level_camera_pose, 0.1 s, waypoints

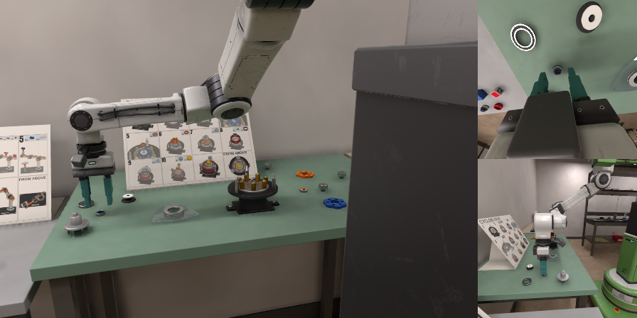R -366 348 849, 0 100 0, 97 0 24, 42. Base. Camera 389, 0 28 96, 100 1 0
R408587462500600500597500524042 B500500500

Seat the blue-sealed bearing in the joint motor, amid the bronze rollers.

R409593462500600500597500523042
